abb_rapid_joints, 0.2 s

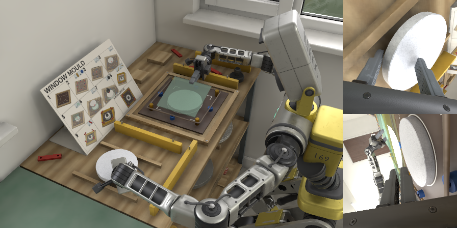R joints 65 50 -60 68 -33 79 7, 521 -188 860, -2 97 -24, 0 -24 -97, 5. L joints 100 74 -103 85 -59 53 46, 535 374 814, 48 -47 -74, 53 -52 67, 52. Torso joints 218. Base. Camera -17 1005 1773, 37 -67 -64, -89 -46 -2
T_ROB_R: MoveAbsJ [65.5,50.0,-59.8,68.5,-33.4,78.7,7.3], vmax, fine, tool0;
T_ROB_R: g_MoveTo 4.5;
T_ROB_L: MoveAbsJ [100.0,74.4,-103.1,85.1,-59.2,53.5,46.0], vmax, fine, tool0;
T_ROB_L: g_MoveTo 52.3;
Set_torso [218.0];
Set_base [0.0,0.0,0.0];

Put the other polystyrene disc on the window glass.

T_ROB_R: MoveAbsJ [65.2,50.1,-59.6,68.5,-32.8,78.7,7.0], vmax, fine, tool0;
T_ROB_R: g_MoveTo 0.0;
T_ROB_L: MoveAbsJ [99.7,75.0,-102.0,85.0,-57.2,53.4,44.2], vmax, fine, tool0;
Set_base [0.0,0.1,0.0];
